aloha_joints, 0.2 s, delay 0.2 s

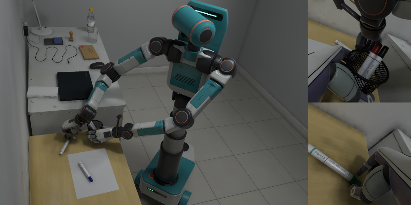R joints 20 48 -32 81 14 -78 95, 475 -486 22, -1 0 -100, 30 -95 0, 10, tips 15 27 121, 15 67 123, 7 36 86, -9 31 78, -18 32 70. L joints 46 -13 -97 49 42 1 79, 375 -378 56, -37 -79 -50, -91 42 0, 78, tips 15 -4 122, 21 -100 120, 4 -93 123, -12 -93 120, -28 -92 103. Torso joints 432. Camera 1488 369 1267, -76 -28 -59, -44 89 13
[0.796, -0.230, -1.699, 0.851, 0.732, 0.014, 1.378, 0.84, 0.015, -0.004, 0.122, 0.021, -0.100, 0.120, 0.004, -0.093, 0.123, -0.012, -0.093, 0.120, -0.028, -0.092, 0.103, 0.345, 0.843, -0.566, 1.418, 0.236, -1.358, 1.666, 0.11, 0.015, 0.027, 0.121, 0.015, 0.067, 0.123, 0.007, 0.036, 0.086, -0.009, 0.031, 0.078, -0.018, 0.032, 0.070, 0.432]

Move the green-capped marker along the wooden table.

[0.796, -0.230, -1.698, 0.851, 0.732, 0.015, 1.377, 0.68, 0.016, -0.022, 0.121, 0.022, -0.096, 0.121, 0.004, -0.085, 0.123, -0.012, -0.092, 0.120, -0.028, -0.092, 0.103, 0.342, 0.831, -0.570, 1.397, 0.224, -1.340, 1.670, 0.12, 0.015, 0.026, 0.122, 0.015, 0.068, 0.123, 0.007, 0.036, 0.087, -0.009, 0.031, 0.077, -0.017, 0.032, 0.071, 0.432]
